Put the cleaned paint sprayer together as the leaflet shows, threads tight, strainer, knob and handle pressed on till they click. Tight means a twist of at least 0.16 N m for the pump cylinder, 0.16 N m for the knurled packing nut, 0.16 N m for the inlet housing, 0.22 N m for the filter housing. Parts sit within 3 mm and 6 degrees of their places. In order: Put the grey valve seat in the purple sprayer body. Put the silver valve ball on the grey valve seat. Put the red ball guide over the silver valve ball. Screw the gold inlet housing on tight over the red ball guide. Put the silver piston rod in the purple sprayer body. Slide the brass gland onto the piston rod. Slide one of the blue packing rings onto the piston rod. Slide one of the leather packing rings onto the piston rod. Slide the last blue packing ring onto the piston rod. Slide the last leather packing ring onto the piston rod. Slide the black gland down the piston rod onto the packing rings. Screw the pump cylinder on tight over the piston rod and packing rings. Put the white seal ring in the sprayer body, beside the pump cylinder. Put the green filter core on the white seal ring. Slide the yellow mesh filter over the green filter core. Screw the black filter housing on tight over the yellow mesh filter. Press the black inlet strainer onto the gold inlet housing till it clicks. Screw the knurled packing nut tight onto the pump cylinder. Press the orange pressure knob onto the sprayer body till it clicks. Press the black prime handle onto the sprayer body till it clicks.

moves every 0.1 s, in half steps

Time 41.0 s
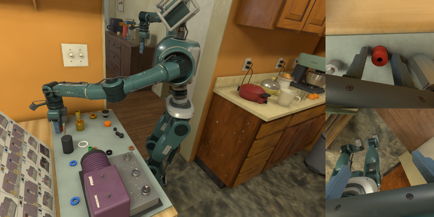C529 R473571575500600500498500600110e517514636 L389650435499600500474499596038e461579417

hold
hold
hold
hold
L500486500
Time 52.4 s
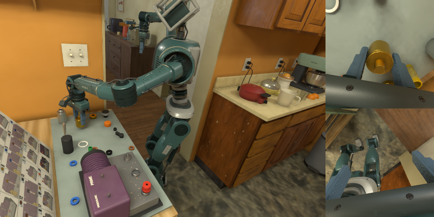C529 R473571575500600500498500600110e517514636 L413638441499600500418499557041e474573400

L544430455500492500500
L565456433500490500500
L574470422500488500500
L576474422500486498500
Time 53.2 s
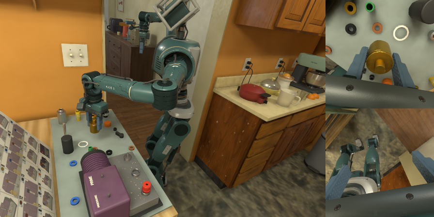C529 R473571575500600500498500600110e517514636 L443623411499600500409499541041e509562382

L574476422500488500500
L576476420500488498500
L576478420500486498500
L576482422500486500500e591482507
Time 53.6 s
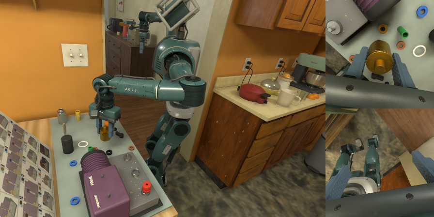C529 R473571575500600500498500600110e517514636 L459619394500600500405500533041e530556380

L576488422500486500500
L576496420500486500500
L576500418500486498500
L576500420500488498500
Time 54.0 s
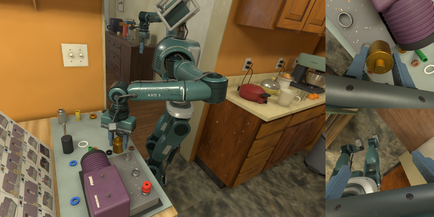C529 R473571575500600500498500600110e517514636 L475618377500600500403500523041e547552384

L576500420500488500500
L578502420498488500500
L578502420498486500500e546498521
L574502422500486500500
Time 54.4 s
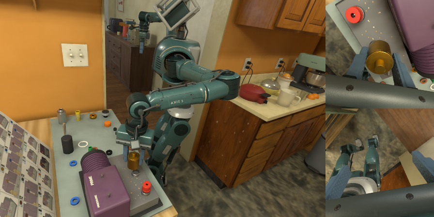C529 R473571575500600500498500600110e517514636 L491619361499600500401499514041e559550389

L565500431500488500500
L556500442500492498500
L538500460500494498500
L524498475
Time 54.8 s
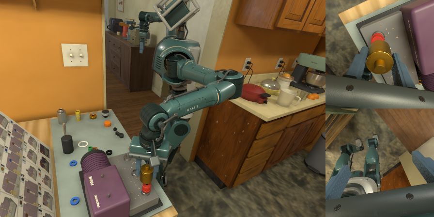C529 R473571575500600500498500600110e517514636 L501619350500600501400500508041e563550391

L511498489498498500500
hold
hold
hold
L498508502
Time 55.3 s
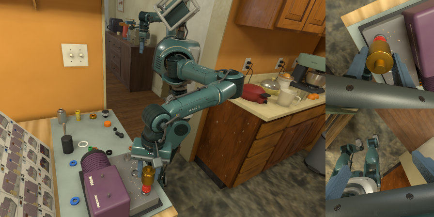C529 R473571575500600500498500600110e517514636 L503619349500600500400500507041e563550391

L498518502
L500520500
L500518500
L500518500
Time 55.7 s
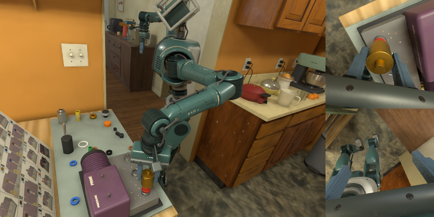C529 R473571575500600500498500600110e517514636 L503623349500600500400500507041e563550391

L500520500
L500524500
L500528500
L500524500
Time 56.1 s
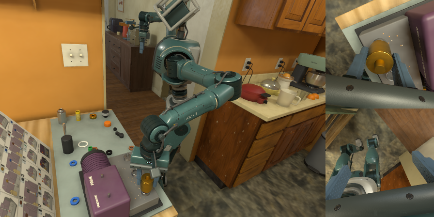C529 R473571575500600500498500600110e517514636 L502628349500600500400500507041e561551390

L500518500
L500512502
L500510502
hold
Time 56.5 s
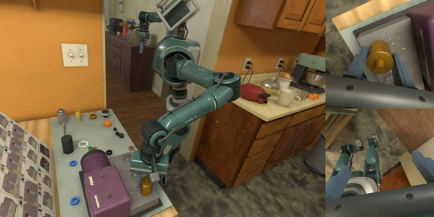C529 R473571575500600500498500600110e517514636 L502633349500600500400500507041e561552390

hold
hold
L500500502500548500500e504508502
L500500502500596500500
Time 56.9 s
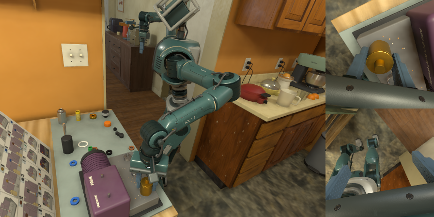C529 R473571575500600500498500600110e517514636 L502633349500600500402500520041e561552390

L500500502500616500500
L500500502500618500500e500504500
L500500502500618500500
L500500502500620500500
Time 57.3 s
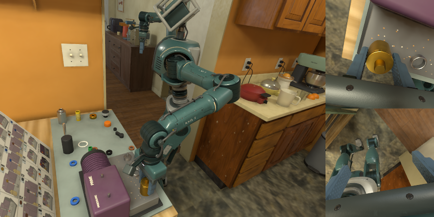C529 R473571575500600500498500600110e517514636 L502633349499600500450500586041e561553390

L500500502500618500500e504506502
L500500502500618500500
L500500502500618500500
L500500502500620500500e504508502
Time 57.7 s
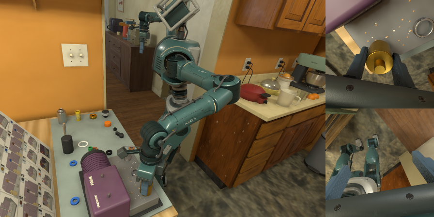C529 R473571575500600500498500600110e517514636 L502633349500600500522500598041e561554390

L500500502498618500500
L500500502498618500500
L500500502498618500500
L500500502500618500500e500504500
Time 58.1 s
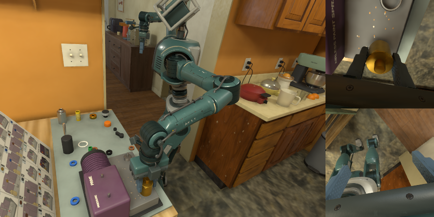C529 R473571575500600500498500600110e517514636 L502633349500600500593500537041e561554390

L500500502500618500500
L500500502500614500500
L500500502500586500500
L500500502500554500514
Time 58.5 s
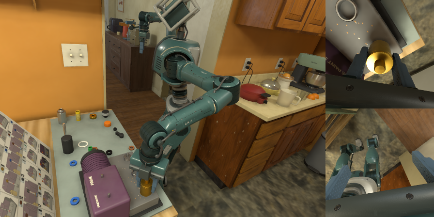C529 R473571575500600500498500600110e517514636 L502633349500600500593500462041e561555390

L500500502500526500508
hold
hold
L500500500500492500500e504508502
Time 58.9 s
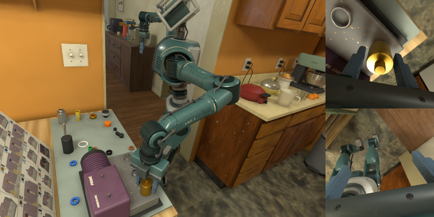C529 R473571575500600500498500600110e517514636 L502633349500600500587500451049e561555390

L500500500500452500500
L500500500500408500500
L500500500500386500500
L500500500500382500500e500500500
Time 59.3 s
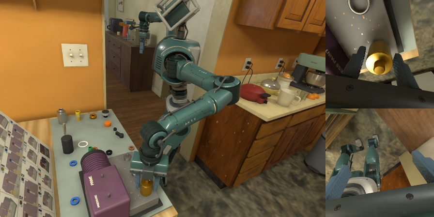C529 R473571575500600500498500600110e517514636 L502633349500600500600500494049e561555390

L500500500500382500500
L500500500500382500500
L500500500500382500500e500498500
L500500500500380500500
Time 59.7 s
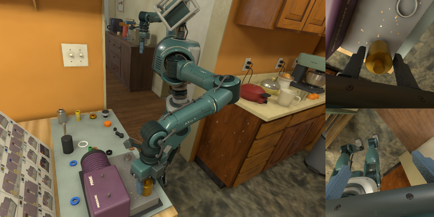C529 R473571575500600500498500600110e517514636 L502633349500600500562500579049e561554390

L500500500500382500500
L500500500500382500500e500498500
L500500500500382500500
L500500500500382500500
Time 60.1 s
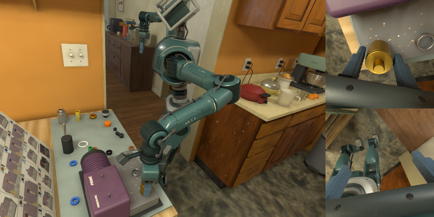C529 R473571575500600500498500600110e517514636 L502633349500600500491500600049e561554390

L500500500500382500500e500500500
L500500500500380500500
L500500500500380502500
L500500500500382502500
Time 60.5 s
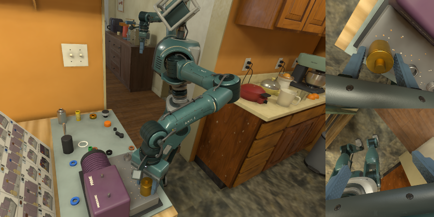C529 R473571575500600500498500600110e517514636 L502633349500600500412500548049e561553390

L500500500500382500500
L500500500502382500500e496498498
L500500500500382500500
L502500500500382500500e500500500
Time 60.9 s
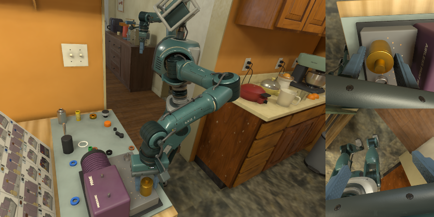C529 R473571575500600500498500600110e517514636 L502633349500600500406500465049e560552390

L500498500500382500500
L500500498500382500500
L500500500500382500500e500498500
L500500500500386502500
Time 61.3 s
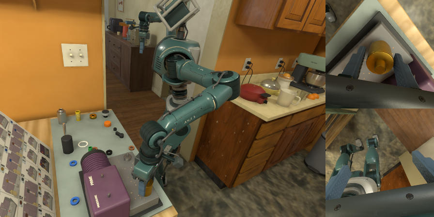C529 R473571575500600500498500600110e517514636 L503633349500600500456500410049e560551389

L500500500500414502500
L500500500500446500482
L500500500500474500500
hold
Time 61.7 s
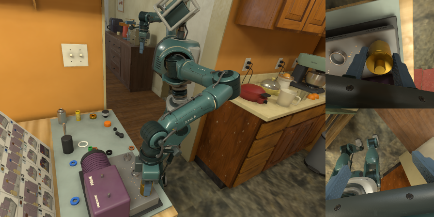C529 R473571575500600500498500600110e517514636 L503633349499600500511500401041e560550390

hold
L500500500500508500500
L500500500500548500500
L500500502500592500500
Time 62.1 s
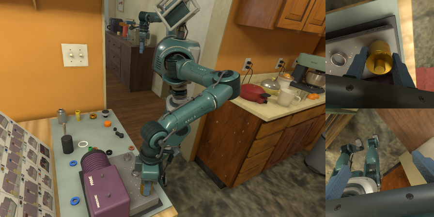C529 R473571575500600500498500600110e517514636 L503633349499600500497500400041e560550389

L500500502500614500500e502510500
L500500502500618500500
L500500502500620500500
L500500502498620500500
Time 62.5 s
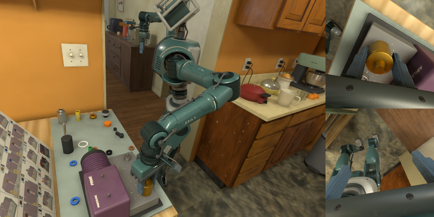C529 R473571575500600500498500600110e517514636 L502633349499600501423500436041e560551390

L500500502498618500500e502508500
L500500502498618500500
L500500502500618500500
L500500502500618500500e504508502
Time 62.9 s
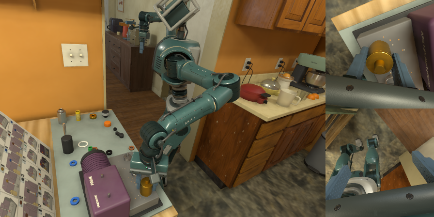C529 R473571575500600500498500600110e517514636 L502633349500600500401500516041e560552390

L500500502500620500500
L502500502500620500500
L502500502500618500500
L502500502500618500500e504508502
